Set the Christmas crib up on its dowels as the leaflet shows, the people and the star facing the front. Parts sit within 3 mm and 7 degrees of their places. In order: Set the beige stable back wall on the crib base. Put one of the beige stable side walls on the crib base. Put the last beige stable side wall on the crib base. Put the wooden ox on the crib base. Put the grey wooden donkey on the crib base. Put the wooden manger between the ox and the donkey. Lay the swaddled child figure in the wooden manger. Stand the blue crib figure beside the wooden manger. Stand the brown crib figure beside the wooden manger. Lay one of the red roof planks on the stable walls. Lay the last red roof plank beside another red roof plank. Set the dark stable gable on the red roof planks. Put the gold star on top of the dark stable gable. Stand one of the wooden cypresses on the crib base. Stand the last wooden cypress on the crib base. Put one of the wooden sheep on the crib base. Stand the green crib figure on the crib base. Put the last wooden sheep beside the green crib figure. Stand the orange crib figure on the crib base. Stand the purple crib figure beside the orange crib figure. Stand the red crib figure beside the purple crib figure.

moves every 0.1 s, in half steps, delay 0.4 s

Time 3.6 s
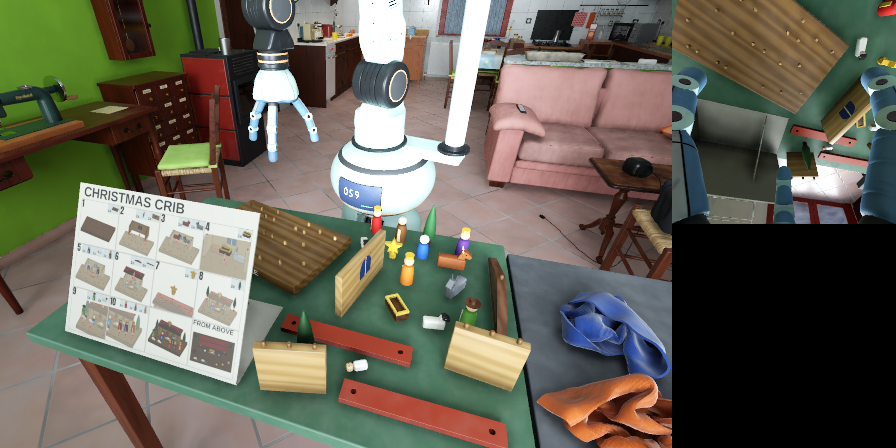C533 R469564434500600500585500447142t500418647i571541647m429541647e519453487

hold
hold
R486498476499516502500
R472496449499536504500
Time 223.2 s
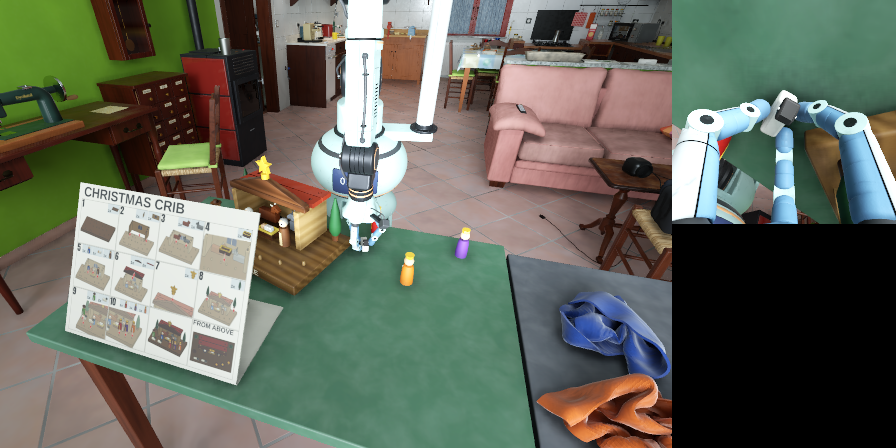C533 R517636439506599509400507494024t500477647i515509647m484510647e513488451

Rt500512495m508493495
Ri493493495m506493496
Rt500511496m505494497
hold
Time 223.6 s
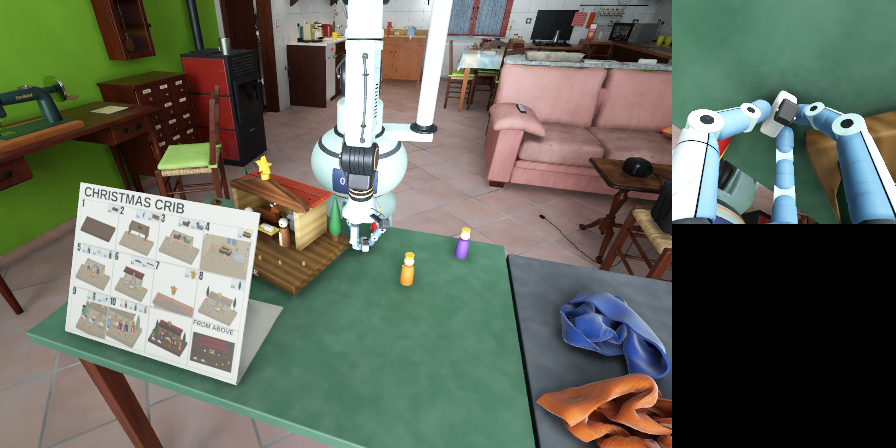C533 R517636439506599509400507494017t500478646i511508645m488508645e513488451

R500498500
R500480500
R500458500
R498436499501500498500
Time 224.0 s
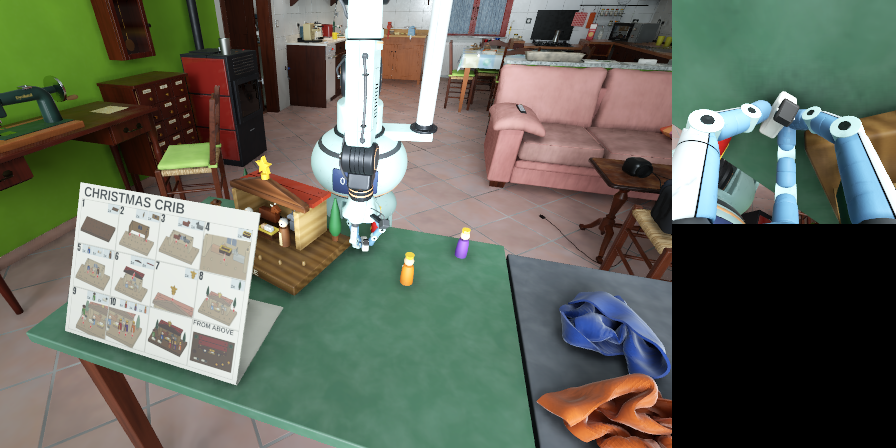C533 R517636439506599509400507494012t500478646i507508643m493507643e513488451

R494418498
R484398495500496500500
R475388490500490500500
R460384483500486500500
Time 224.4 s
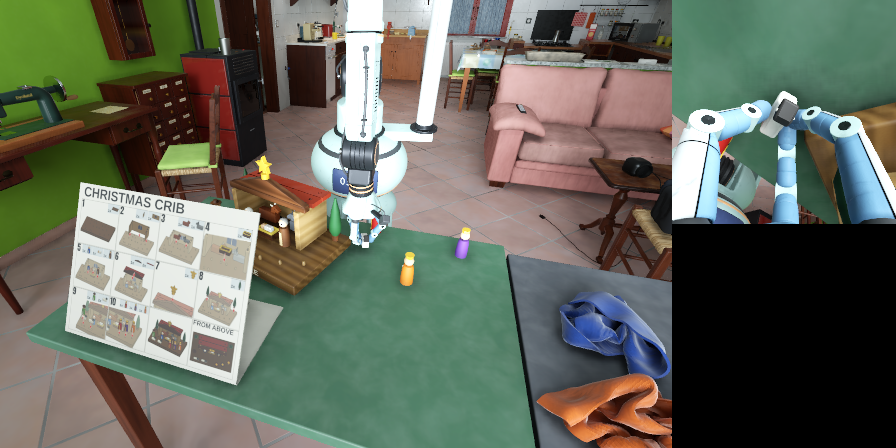C533 R517631439506599509400507494012t500478646i507507643m493508643e513485454

R445390479502484501500
R429402474502480501500
R414416470500476500500
R399432466500476500500
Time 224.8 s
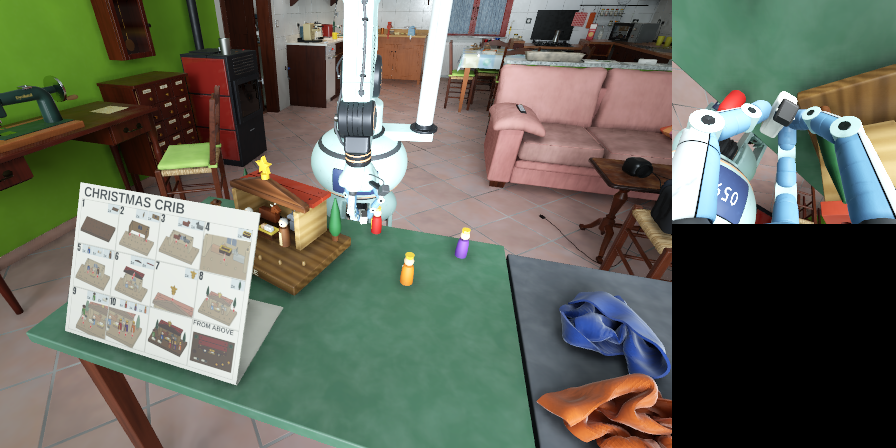C533 R514610438506599509401507490012t500478646i507507643m493508643e512470470

R391446464502474501500
R384468466502472501500
R377484471500472503500
R377506484500472503500
